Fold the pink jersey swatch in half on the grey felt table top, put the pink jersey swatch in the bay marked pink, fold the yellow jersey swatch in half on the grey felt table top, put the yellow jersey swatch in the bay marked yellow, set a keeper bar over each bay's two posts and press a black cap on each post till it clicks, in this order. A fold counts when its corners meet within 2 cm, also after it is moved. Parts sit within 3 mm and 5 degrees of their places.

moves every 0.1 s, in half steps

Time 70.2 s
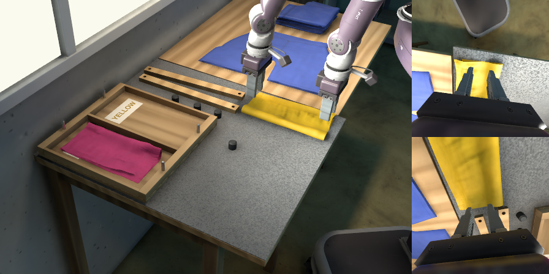C539 R545703543501600503449503414034e579584542 L593702517501600503449503414033e612580496

R470492439502500499500 L463494443500500498500
R482492458 L477494461
R493496478 L489496479
R498496493498500501503
hold
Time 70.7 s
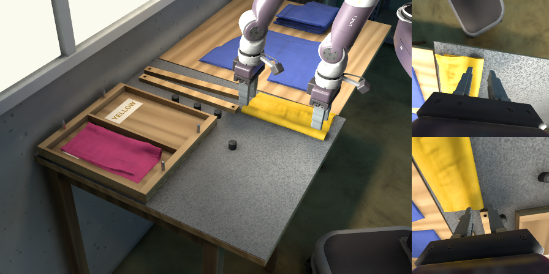C539 R541702533502600504449504414037e578585535 L587701508502600503449504414036e607579489

hold
hold
hold
hold
R510498511 L514502518500500502500
R517496523 L529508540497500503496
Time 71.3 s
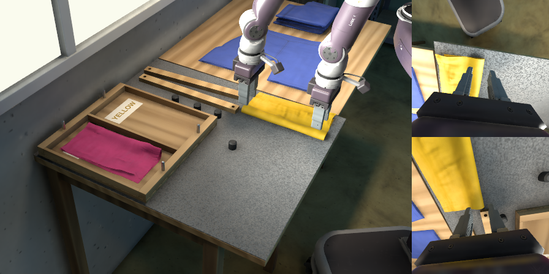C539 R541702534502600503449504414037e578585536 L588701509502600503449503414036e608580491

R525494537 L540510560495500505500
R532496545 L547512574493500504494
R531494547 L550514577493498504500
R530494545 L550514573495498505500
R524496535 L539514557497500503500
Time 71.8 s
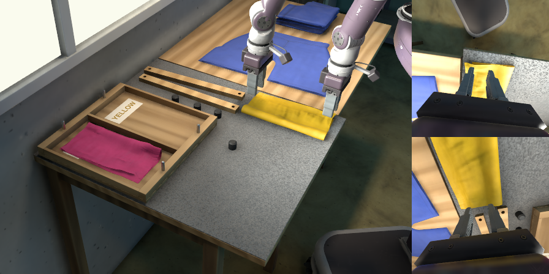C539 R548701546501600503449503414037e580581544 L600705528498600496450495414030e619585505

R516496525 L529516540498500501500
R509496513 L515520522
L506526508
L502528499
L502526499
